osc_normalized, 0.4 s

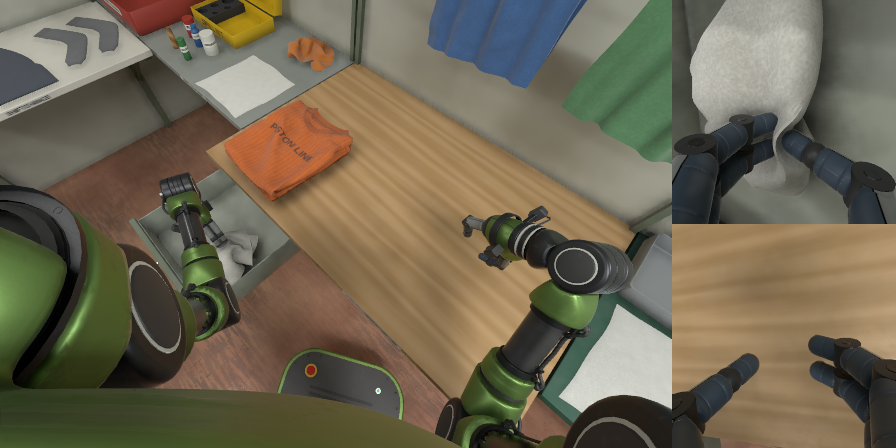R 449 -204 981, 35 7 -93, -51 -82 -26, 39, tips 0 -28 145, 12 27 146, -12 28 147. L 415 489 703, -25 -40 -88, 47 74 -47, 2, tips 0 7 141, 12 -13 147, -12 -12 146. Base. Head 15 60. Camera 97 18 1557, 48 13 -87, 26 -97 0

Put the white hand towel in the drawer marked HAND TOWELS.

[0.000, 0.000, 0.000, 0.000, 0.000, 0.000, 0.38, 0.000, 0.000, 0.000, 0.000, 0.000, 0.000, 0.000, 0.000, 0.000, 0.061, 0.097, -0.097, -0.031, 0.024, 0.002, 1.00, 0.000, 0.000, 0.000, 0.000, 0.000, 0.000, 0.000, 0.000, 0.000, 0.000, 0.000, 0.000, 0.000, 0.000]
